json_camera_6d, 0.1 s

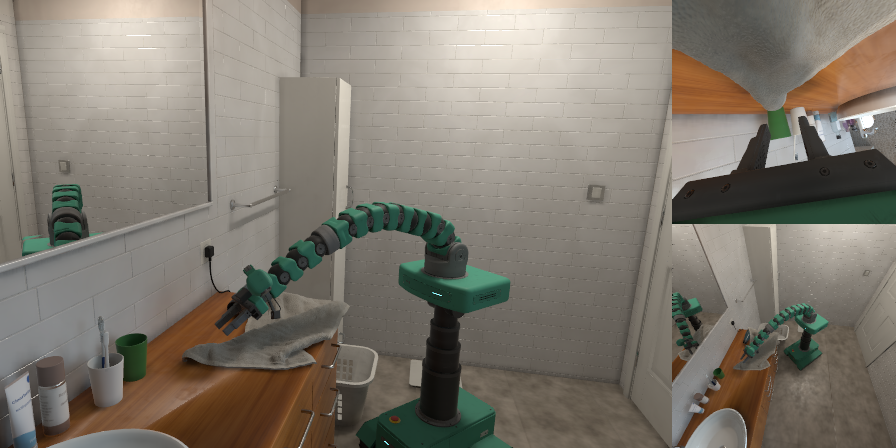R -311 286 1210, -67 62 -41, 63 18 -75, 40. Camera 799, 3 -98 -20
{"arm": {"position": [-0.311, 0.286, 1.210], "rotation": [0.393, 0.763, 0.513, 0.633, 0.180, -0.753], "gripper": 0.040}}

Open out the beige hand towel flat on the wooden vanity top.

{"arm": {"position": [-0.261, 0.281, 1.210], "rotation": [0.406, 0.699, 0.588, 0.706, 0.169, -0.688], "gripper": 0.040}}
